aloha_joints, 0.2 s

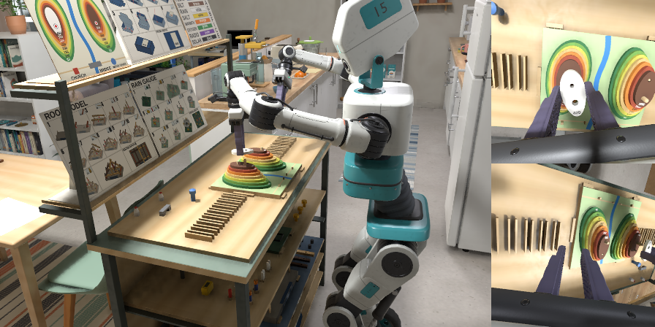R joints 115 67 -96 93 127 -90 -146, 449 -275 1074, 3 50 -86, 5 86 50, 26. L joints 106 18 -92 75 -73 96 -111, 508 64 1019, -2 -5 -100, 20 -98 4, 39. Torso joints 326. Base. Camera 8 1482 1574, 30 -88 -38, -95 -31 -4
[1.858, 0.310, -1.601, 1.307, -1.278, 1.670, -1.929, 0.31, 2.008, 1.163, -1.674, 1.617, 2.211, -1.576, -2.542, 0.20, 0.326, 0.000, 0.000, 0.000]

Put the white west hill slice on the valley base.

[1.843, 0.300, -1.601, 1.311, -1.322, 1.688, -2.164, 0.23, 2.009, 1.162, -1.675, 1.618, 2.209, -1.575, -2.540, 0.20, 0.326, 0.000, 0.000, 0.000]
